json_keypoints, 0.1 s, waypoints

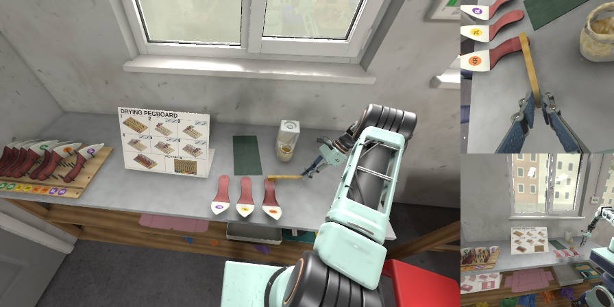R 527 -154 43, -22 52 -83, 97 5 -23, 13. Base. Head 6 49. Camera -2 143 762, 66 7 -75, 10 -99 0
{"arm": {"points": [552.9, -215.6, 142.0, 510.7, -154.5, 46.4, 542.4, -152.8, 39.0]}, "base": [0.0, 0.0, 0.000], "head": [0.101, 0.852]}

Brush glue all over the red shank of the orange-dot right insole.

{"arm": {"points": [562.1, -215.7, 140.2, 522.1, -154.4, 43.9, 551.1, -152.9, 37.4]}, "base": [0.0, -0.7, 0.000], "head": [0.098, 0.850]}
